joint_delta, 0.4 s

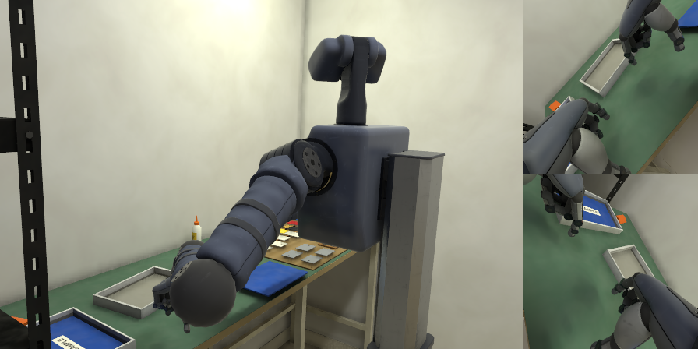R joints 53 13 -89 105 22 -75 56, 413 92 74, 3 -8 -100, 79 62 -3, 56, tips 15 -2 124, 15 96 126, 6 43 74, -10 40 66, -21 39 60. L joints -25 64 -13 134 22 -51 39, 349 275 73, 1 0 -100, -97 26 -1, 57, tips 15 2 124, 15 -96 125, 6 -44 74, -10 -40 66, -21 -39 60. Torso joints 826. Base. Camera -378 931 583, 58 -80 -15, -80 -59 3

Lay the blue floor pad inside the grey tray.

R500499500503501496500499t500501500i500500500m500500500r500500500l500499500 L491502505504496501504500t500500500i500500500m500500500r500500500l500500500 B498500499
